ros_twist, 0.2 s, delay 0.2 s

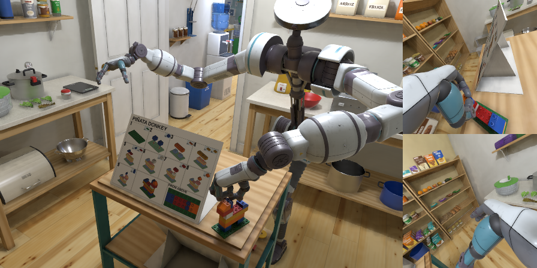R 680 -692 1145, 52 62 -59, 76 -65 0, 119, tips 21 -14 152, 30 130 154, 6 130 155. L 813 235 993, -9 -6 -99, -74 67 2, 0, tips 25 -45 133, 28 -69 135, 9 -56 79. Base. Camera 1445 694 1628, -65 -61 -45, -71 71 6

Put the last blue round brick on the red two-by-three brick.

right_twist: {linear: {x: 0.000, y: 0.000, z: 0.000}, angular: {x: 0.00, y: 0.00, z: 0.00}}
right_gripper: {position: 0.119}
right_thumb: {thumb_x: 0.000, thumb_y: 0.000, thumb_z: 0.000}
right_index: {index_x: 0.000, index_y: 0.000, index_z: 0.000}
right_middle: {middle_x: 0.000, middle_y: 0.000, middle_z: 0.000}
left_twist: {linear: {x: -0.001, y: 0.001, z: 0.096}, angular: {x: 0.00, y: 0.00, z: 0.00}}
left_gripper: {position: 0.011}
left_thumb: {thumb_x: -0.003, thumb_y: 0.034, thumb_z: 0.003}
left_index: {index_x: -0.005, index_y: -0.038, index_z: 0.000}
left_middle: {middle_x: 0.000, middle_y: 0.009, middle_z: 0.034}
cmd_vel: {linear: {x: 0.000, y: 0.000}, angular: {z: 0.00}}
